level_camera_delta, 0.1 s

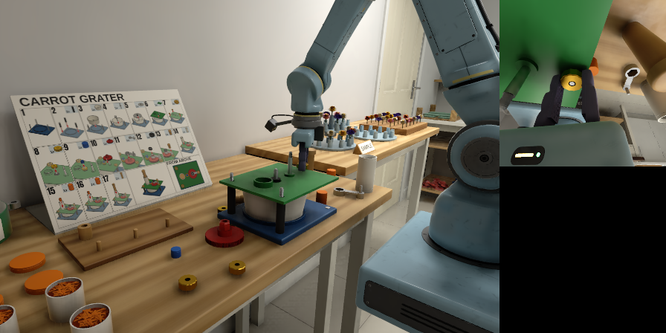R 137 219 803, 0 100 -1, 29 1 96, 25. Camera 328, 0 28 96, 100 -2 0

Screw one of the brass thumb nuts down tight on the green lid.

R504500498501550501492
